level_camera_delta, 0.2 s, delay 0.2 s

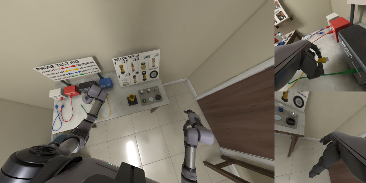R 376 744 61, 0 100 0, 30 0 96, 96, tips 15 -12 123, 26 105 124, 5 106 125, -16 106 122, -40 102 103. L -432 813 249, -9 98 17, 89 1 46, 4, tips 14 -33 108, 22 -59 110, 5 -46 62, -12 -43 55, -28 -40 50. Base. Head 17 69. Camera 876, 0 93 36, 100 0 0

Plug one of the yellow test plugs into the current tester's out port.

R501500500500500500500t500500500 L407500479500503499496t503485493i499515491m500500501r500500500l500500500 B500500500
